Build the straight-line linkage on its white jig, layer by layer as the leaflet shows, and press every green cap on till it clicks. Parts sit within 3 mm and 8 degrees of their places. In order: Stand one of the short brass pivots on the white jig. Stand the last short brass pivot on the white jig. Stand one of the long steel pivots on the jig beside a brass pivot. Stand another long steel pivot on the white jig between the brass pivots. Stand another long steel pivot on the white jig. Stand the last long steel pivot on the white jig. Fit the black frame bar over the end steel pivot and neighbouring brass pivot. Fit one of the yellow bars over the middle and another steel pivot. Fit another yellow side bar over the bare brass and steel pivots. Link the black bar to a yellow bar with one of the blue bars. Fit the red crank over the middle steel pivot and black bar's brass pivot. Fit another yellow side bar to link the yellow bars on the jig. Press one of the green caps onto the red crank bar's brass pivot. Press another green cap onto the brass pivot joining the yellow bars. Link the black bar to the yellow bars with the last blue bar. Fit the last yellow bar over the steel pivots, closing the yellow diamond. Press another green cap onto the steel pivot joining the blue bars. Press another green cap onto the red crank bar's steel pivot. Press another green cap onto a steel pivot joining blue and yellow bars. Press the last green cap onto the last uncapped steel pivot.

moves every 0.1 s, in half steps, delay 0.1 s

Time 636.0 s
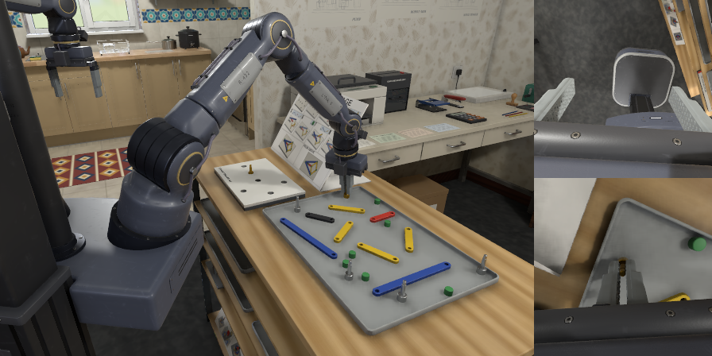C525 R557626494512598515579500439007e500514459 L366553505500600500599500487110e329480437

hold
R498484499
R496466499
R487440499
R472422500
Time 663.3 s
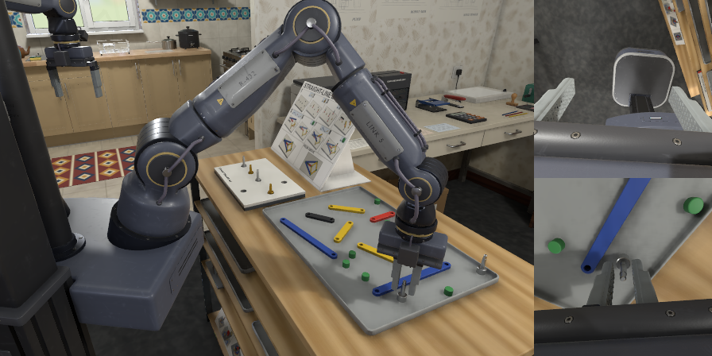C525 R564626386500600500589500454021e520510416 L366553504500600500599500487110e330480437

R498502499
hold
R498498499500500500479
hold
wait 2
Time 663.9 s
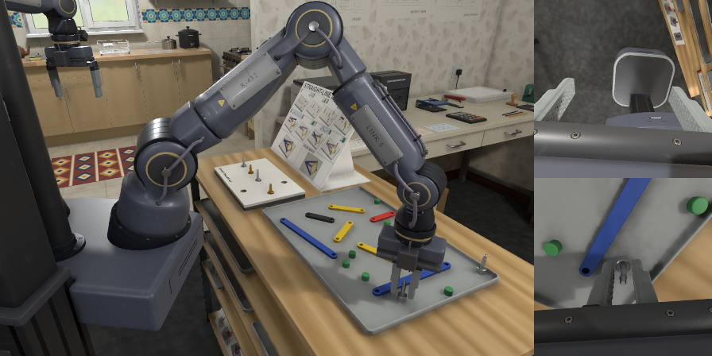C525 R564627386500600500589500454020e520510416 L366553504500600500599500487110e330480437

hold
hold
hold
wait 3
R498484499
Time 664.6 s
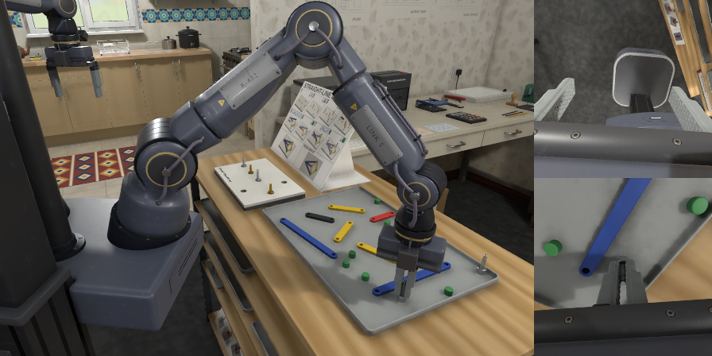C525 R564627386500600500589500454007e520510416 L366553504500600500599500487110e330480437

R497466501
R495442509
R489426522
R477432549
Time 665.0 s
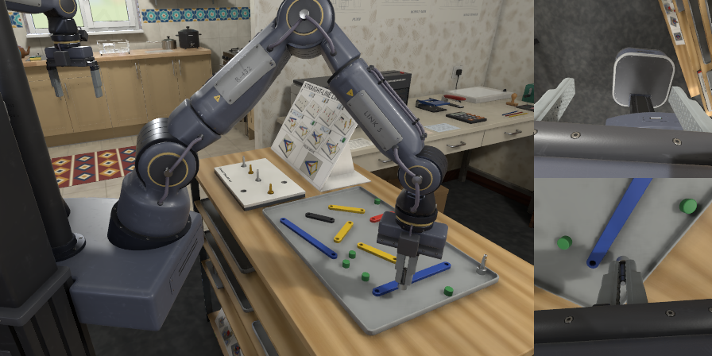C525 R564615389500600500589500454007e514503417 L366553504500600500599500487110e330480437

R466450572
R462472588e451462528
R459488594e459472529
R457496599
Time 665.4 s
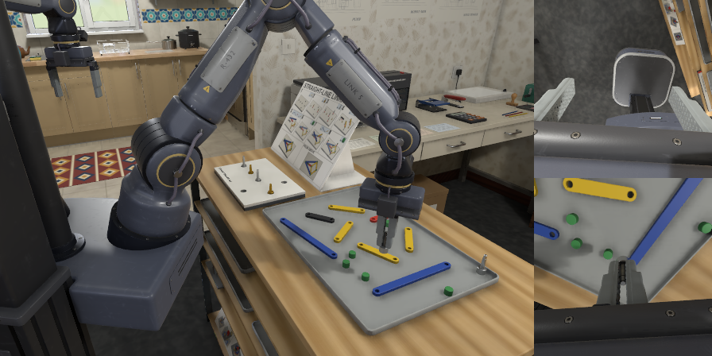C525 R556608408500600500589500454007e503494422 L366553504500600500599500487110e330480437

R459498596
R459498596
R459500596
R459500596
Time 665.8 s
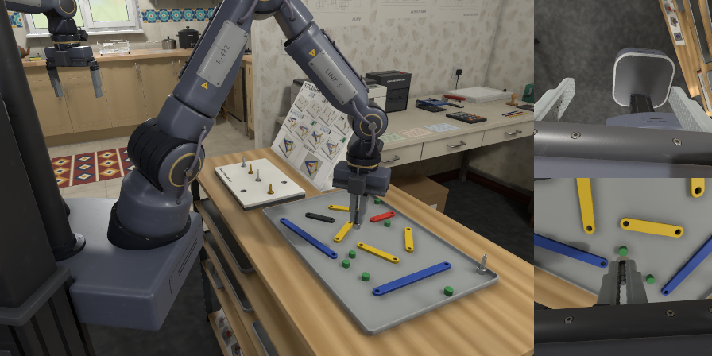C525 R546609429500600500589500454007e496490427 L366553505500600500599500487110e330480437

R457498595
R457498595
R459498594
R459498596e474504546
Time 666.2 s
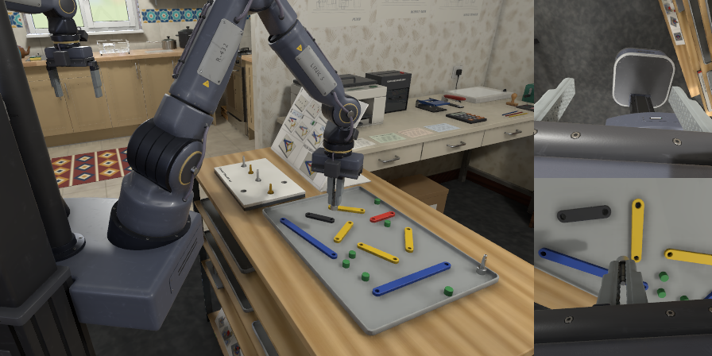C525 R538609447500600499589500454007e492489432 L366553505500600500599500487110e330480437

R458498597
R458498597
R459498596
R458498597
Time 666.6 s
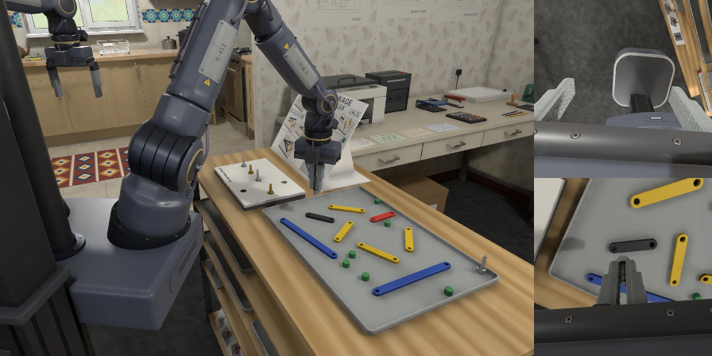C525 R529609469500600500589500454007e486490441 L366553505500600500599500487110e329480437

R459498594
R459498596
R458500597
R459504596
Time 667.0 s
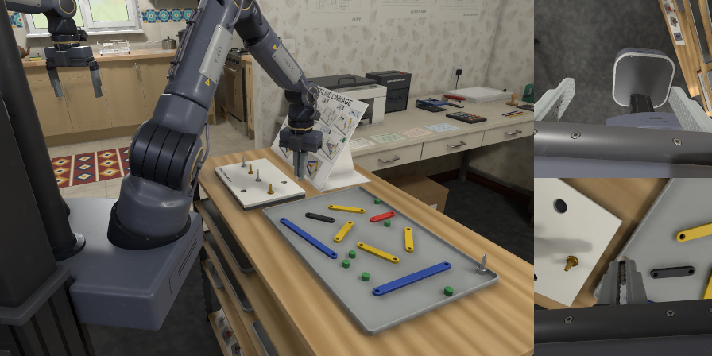C525 R520608490500600500589500454007e480494452 L366553505500600500599500487110e329480437

R459510594e469534557
R466524577
R474536561
R485536533
